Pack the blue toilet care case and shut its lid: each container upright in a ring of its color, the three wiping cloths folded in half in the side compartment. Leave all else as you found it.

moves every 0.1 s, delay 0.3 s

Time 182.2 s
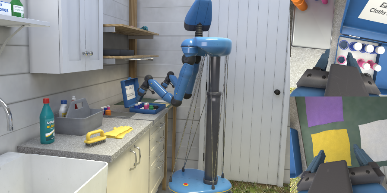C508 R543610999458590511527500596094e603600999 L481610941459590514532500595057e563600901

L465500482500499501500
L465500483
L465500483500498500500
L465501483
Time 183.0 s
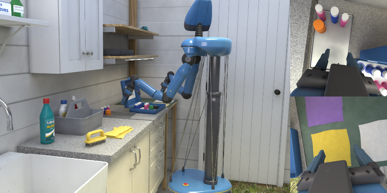C508 R543610999458590511527500596094e603600999 L450611925459590513530500596057e542591899

L465500483
L467500484500499501500
L471500487500499501500
L477499489
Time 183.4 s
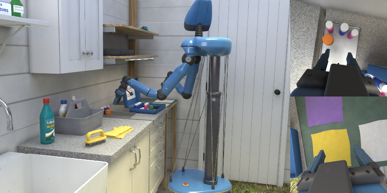C508 R543610999458590511527500596094e603600999 L433611918459590513528499596057e530583897

L483500492500499501500
L491511496
L497524499
L500528500500500500500
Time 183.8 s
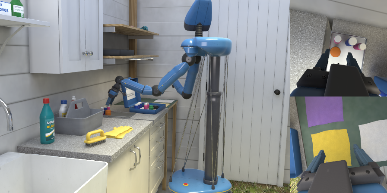C508 R542610999458590511527500596094e603600999 L421611913459590512527500596057e522576896

L501526500
L501521500
L501516500
L500510500
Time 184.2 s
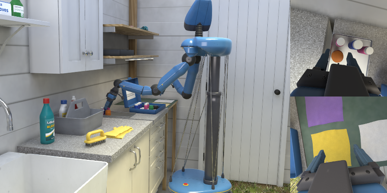C508 R543610999458590511527500596094e603600999 L420621912458590512527500596057e523577896

L500506500
L500502500
hold
L500500500500500500485
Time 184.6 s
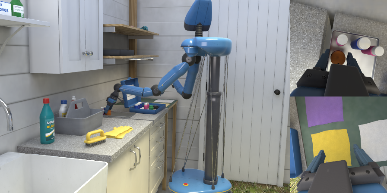C508 R542610999458590511527500596094e603600999 L420628912458590512527500596057e524577896

hold
hold
hold
hold
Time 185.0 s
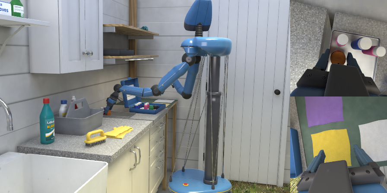C508 R542610999458590511527500596094e603600999 L420628912458590512527500596057e524577896

hold
L500499500500500500494
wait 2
L503491500
L506482501
L514481503
L525484505
